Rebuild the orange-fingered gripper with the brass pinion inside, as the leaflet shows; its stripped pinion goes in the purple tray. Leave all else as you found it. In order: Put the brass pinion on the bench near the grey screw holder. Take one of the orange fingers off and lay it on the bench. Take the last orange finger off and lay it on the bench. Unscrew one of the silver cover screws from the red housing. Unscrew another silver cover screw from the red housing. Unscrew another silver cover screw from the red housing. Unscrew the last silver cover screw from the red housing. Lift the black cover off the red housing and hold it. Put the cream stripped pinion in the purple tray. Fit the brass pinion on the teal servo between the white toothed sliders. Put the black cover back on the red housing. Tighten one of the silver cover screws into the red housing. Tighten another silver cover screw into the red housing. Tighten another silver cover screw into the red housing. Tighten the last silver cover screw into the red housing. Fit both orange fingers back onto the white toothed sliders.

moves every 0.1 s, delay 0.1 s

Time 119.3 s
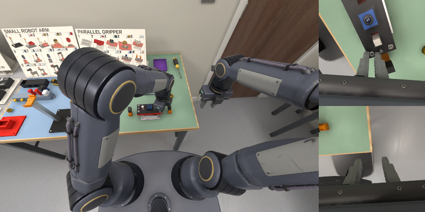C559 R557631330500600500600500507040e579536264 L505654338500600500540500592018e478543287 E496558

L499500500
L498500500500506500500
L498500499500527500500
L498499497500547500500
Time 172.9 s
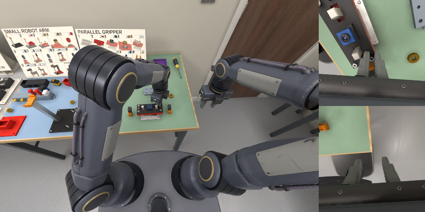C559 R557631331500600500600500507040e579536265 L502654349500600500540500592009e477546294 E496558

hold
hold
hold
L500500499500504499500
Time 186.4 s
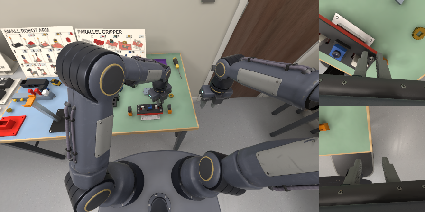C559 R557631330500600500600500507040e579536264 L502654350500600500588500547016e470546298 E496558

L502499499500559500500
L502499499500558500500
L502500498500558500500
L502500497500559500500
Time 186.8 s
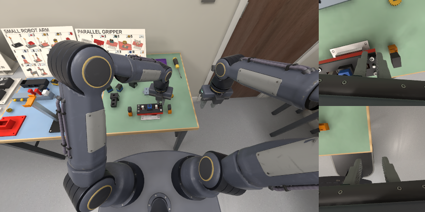C559 R557631330500600500600500507040e579536264 L504654350500600500593500464016e463548303 E496558

L501499497500545500500
L500499498500522500500
L500499499500506500500
hold
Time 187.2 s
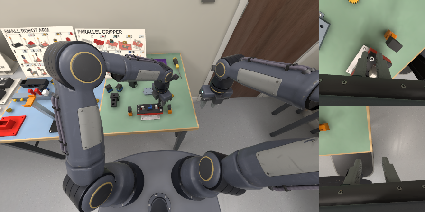C559 R557631330500600500600500507040e579536264 L504654349500600500554500416016e458549306 E496558

hold
L499500499500499500490
hold
hold
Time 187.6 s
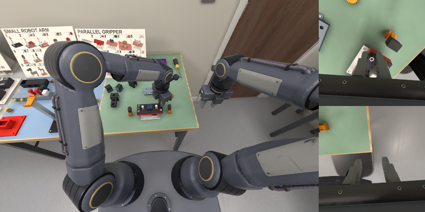C559 R557631330500600500600500507040e579536264 L504654350500600500553500415016e458550306 E496558

hold
hold
hold
L499499500500487500500
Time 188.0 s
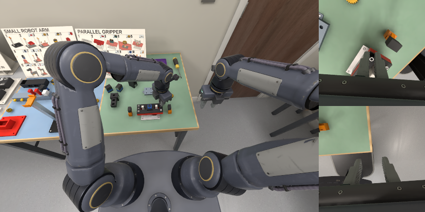C559 R557631330500600500600500507040e579536264 L504654349500600500554500416009e458550306 E496558

L498499501500464500500
L497499501500447500500
L497499501500442500500
L496499500500441500500
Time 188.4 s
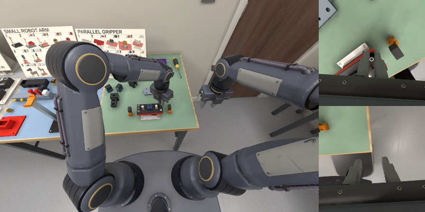C559 R557631330500600500600500507040e579536264 L504654350500600500585500447009e461548304 E496558

L496499500501441500500
L496499499501442500500
L496499498500441500500
L497499498500442500500
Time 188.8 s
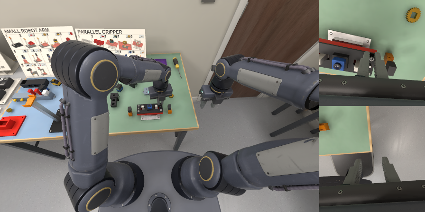C559 R557631330500600500600500507040e579536264 L503654350500600500595500531009e468546299 E496558

L497499497500442501500
L498499497500454500500
L499499498500477500500
L499499499
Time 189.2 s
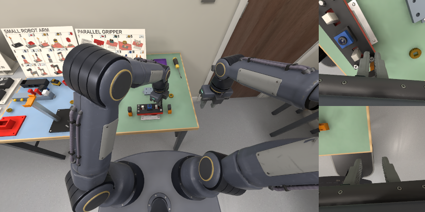C559 R557631331500600500600500507040e579536264 L502654349500600500545500589009e475546295 E496558

hold
hold
L499499499500500500507
hold
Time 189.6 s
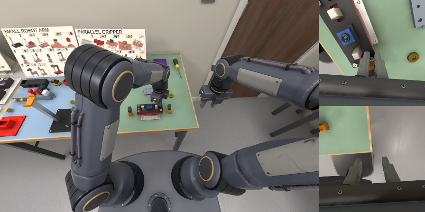C559 R557631331500600500600500507040e579536264 L502654349500600500540500591009e476546294 E496558

hold
hold
hold
hold
L500500500500513500500
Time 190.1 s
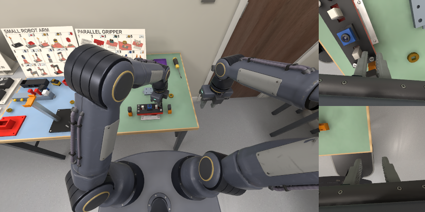C559 R557631330500600500600500507040e579536264 L502654349500600500540500592016e476546294 E496558

L501500501500536500500
L501499501500552500500
L501499501500558500500
L502499501500559500500
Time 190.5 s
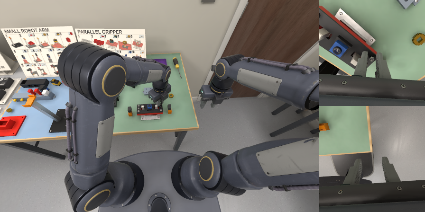C559 R557631330500600500600500507040e579536264 L502654350500600500582500557016e472546297 E496558

L502499500500558500500
L502499499500558499500
L502499498500559499500
L502500498500558500500
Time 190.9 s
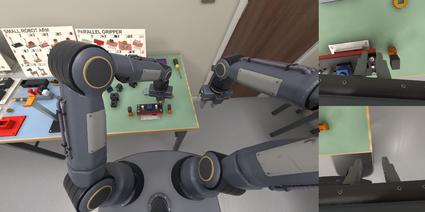C559 R557631330500600500600500507040e579536264 L503654350500600500597500474016e464547302 E496558

L502500497500559500500
L502499498500545500500
L500499498500523500500
hold
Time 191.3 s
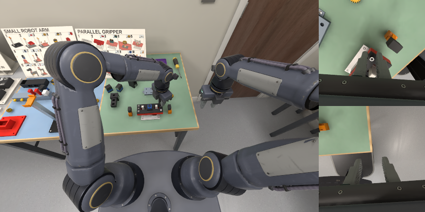C559 R557631330500600500600500507040e579536264 L505654350500600500555500416016e458550306 E496558

hold
L500499499501500500500
hold
hold
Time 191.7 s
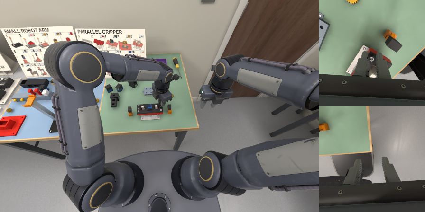C559 R557631330500600500600500507040e579536264 L505654349500600500553500415016e457550306 E496558

L499500500500500500490
hold
L499499499
hold
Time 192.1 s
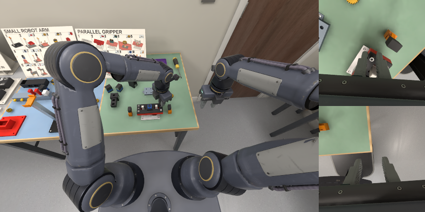C559 R557631330500600500600500507040e579536264 L505654350500600500553500415016e458550306 E496558

hold
hold
L499499500500487500500
L498499501500464500500
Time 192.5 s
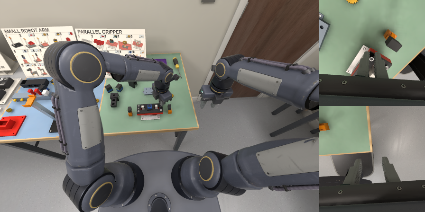C559 R557631330500600500600500507040e579536264 L504654349500600500555500416009e457550306 E496558

L497499501500447499500
L497499501500442500500
L496499500500442500500
L496499500500442500500
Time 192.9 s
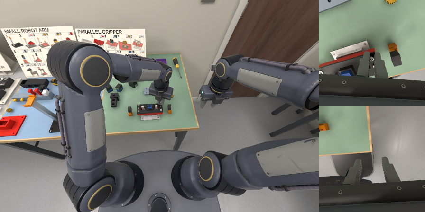C559 R557631330500600500600500507040e579536264 L504654350500600499598500478009e462548303 E496558

L496499499501443500500
L497499498500442500500
L497499498500442500500
L497499497500441500500e524499486
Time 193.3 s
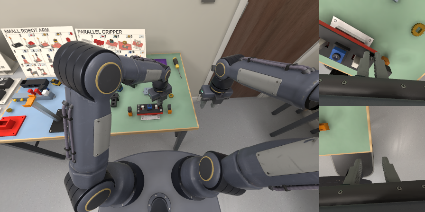C559 R557631331500600500600500507040e579536264 L502654350501600500581500559009e469546298 E496558

L498499498500454501500
L499499499500478501500
hold
hold
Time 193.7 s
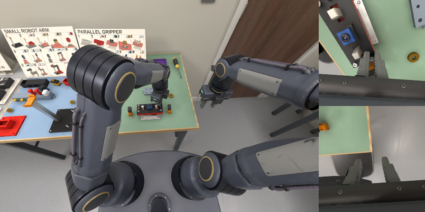C559 R557631331500600500600500507040e579536265 L502654349500600500540500592009e476546294 E496558

L499499500501500500510
L499499500501500500507
hold
hold
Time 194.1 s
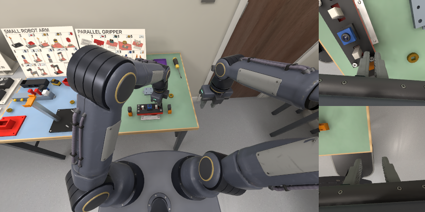C559 R557631331500600500600500507040e579536265 L502654349500600500539500592014e477546294 E496558

L500500499500505500500
L500500499500525500500
L501500500500546500500
L501499501500557500500
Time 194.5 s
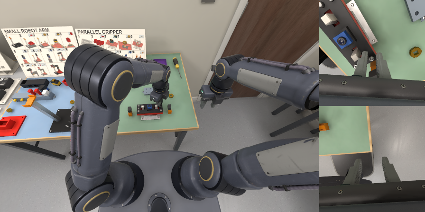C559 R557631331500600500600500507040e579536264 L502654350500600500561500580016e475546294 E496558

L502499500500558500500
L502499500500559500500
L502499500500559500500
L502499499500560500500
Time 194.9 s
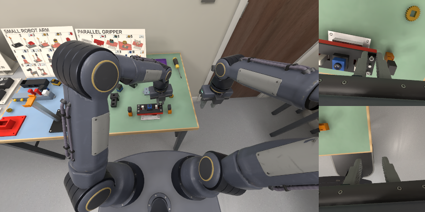C559 R557631330500600500600500507040e579536264 L503654350500600500600500506016e468547300 E496558

L502499498500558500500
L502500497500557500500
L502500497500555500500
L501499498500535500500
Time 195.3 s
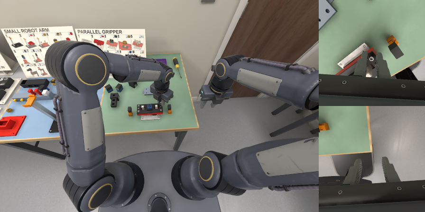C559 R557631330500600500600500507040e579536264 L504654350500600500570500429016e460548304 E496558

L500499499500513500500
L500499499500502500500
hold
L499499499500500500490
hold
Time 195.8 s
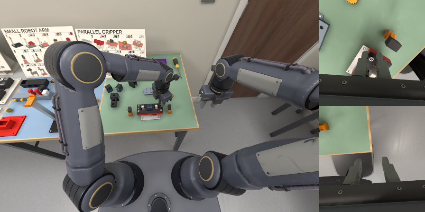C559 R557631330500600500600500507040e579536264 L505654349500600500553500415016e458549306 E496558

hold
hold
L499500499500495500500
L499500500500475500500
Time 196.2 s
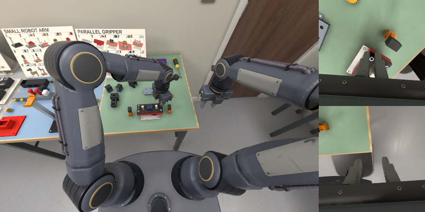C559 R557631330500600500600500507040e579536264 L504654349500600500553500415009e458549306 E496558

L498500500500454500500
L497500500500445500500
L497500500500443500500
L496500499500441500500
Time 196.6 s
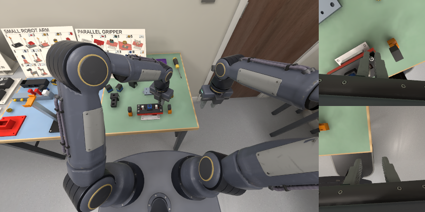C559 R557631330500600500600500507040e579536264 L504654350500600500590500456009e462548303 E496558

L496500499500442500500
L497500498500442500500
L497500497500442500500
L497500497500441500500
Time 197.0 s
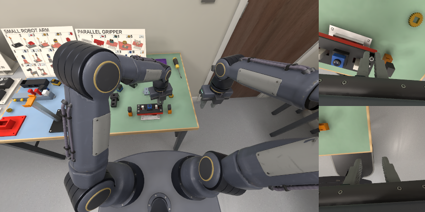C559 R557631330500600500600500507040e579536264 L503654350500600500592500540009e469546298 E496558

L497500497500445500500
L498500497501466500500
L499500498501488500500
L499500499500498500500
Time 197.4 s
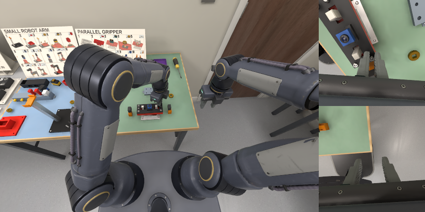C559 R557631330500600500600500507040e579536264 L502654349500600500542500591009e476546294 E496558

hold
hold
L499500499500501500510
L499500499500501500507
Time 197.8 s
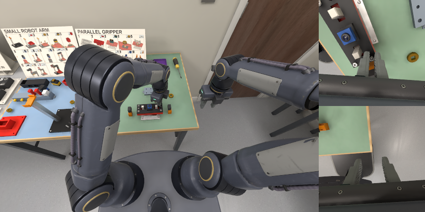C559 R557631331500600500600500507040e579536264 L502654349500600500540500592009e476546294 E496558

L499500499500500500500
hold
L500499499500504500500
L500499500500524500500
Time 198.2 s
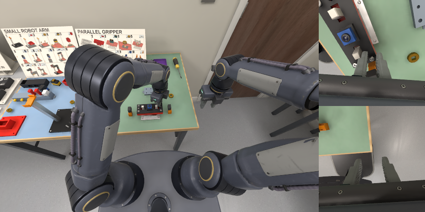C559 R557631330500600500600500507040e579536264 L502654349500600500540500591016e476546294 E496558

L501499501500546500500
L501499502500556500500
L502499501500557500500
L502499500500559500500
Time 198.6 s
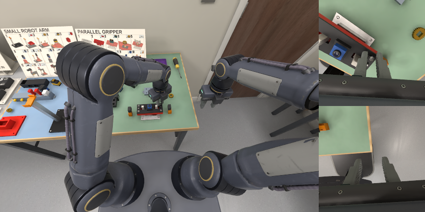C559 R557631331500600500600500507040e579536264 L502654350500600500588500547016e471546297 E496558

L502499499500558500500
L502499499500558499500
L503500499500559499500
L502500498500559500500
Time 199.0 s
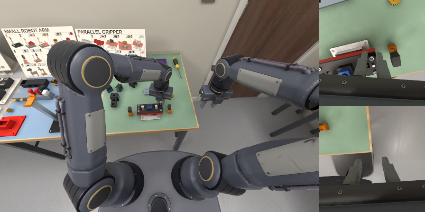C559 R557631330500600500600500507040e579536264 L504654350500600500597500474016e463548302 E496558

L501499497500554500500
L500499497500534500500
L500499499500513500500
hold
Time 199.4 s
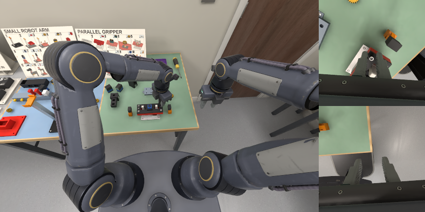C559 R557631330500600500600500507040e579536264 L504654349500600500554500416016e458549306 E496558

hold
L499500499501500500490
hold
hold
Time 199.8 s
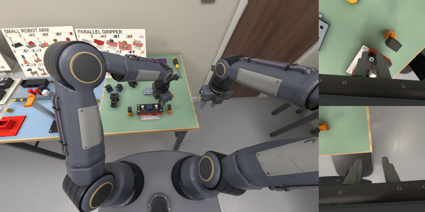C559 R557631330500600500600500507040e579536264 L504654349500600500553500415016e458549306 E496558

hold
L499499499500496500500
L499499499500476500500
L498499500500454500500
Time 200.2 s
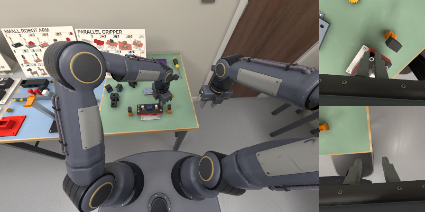C559 R557631330500600500600500507040e579536264 L504654349500600500558500419010e458549306 E496558

L497499500500443499500
L497499500500441499500
L497499499500441500500
L497499498499442500500
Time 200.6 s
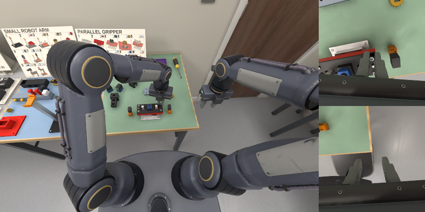C559 R557631330500600500600500507040e579536264 L503654350500600500599500488010e463547302 E496558

L497499498500442500500
L497500497500441500500
L497500497500441500500
L497499496500445500500
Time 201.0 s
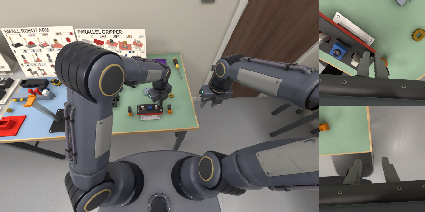C559 R557631330500600500600500507040e579536264 L502654350500600500574500568009e471546297 E496558

L498499497500466500500
L499499498500487500500
hold
hold
